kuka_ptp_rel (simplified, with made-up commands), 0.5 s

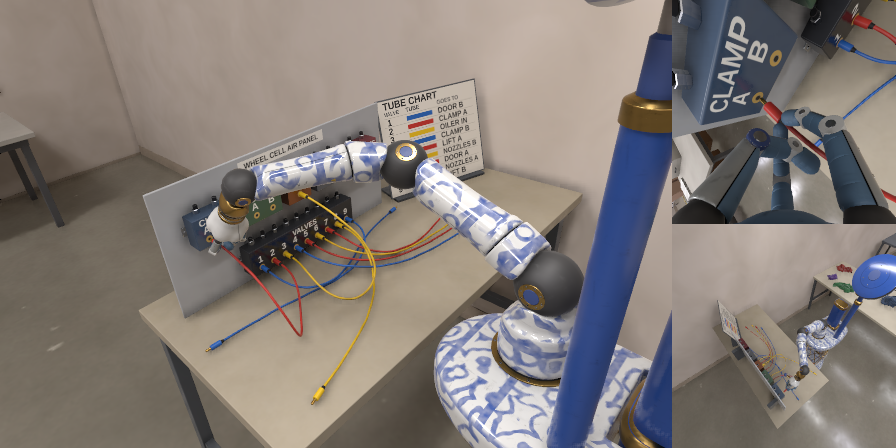R joints 5 62 70 67 90 -66 66, 725 258 227, 61 -1 -79, -79 2 -61, 14, tips 0 28 101, 9 0 143, -8 0 142. Torso joints 576. Base. Camera -171 672 814, 65 -57 -51, -70 -71 -9

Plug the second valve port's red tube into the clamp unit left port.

PTP_REL {A1 0.04, A2 -0.05, A3 -0.76, A4 1.05, A5 -1.86, A6 1.59, A7 1.99}
GRIP(13.4)
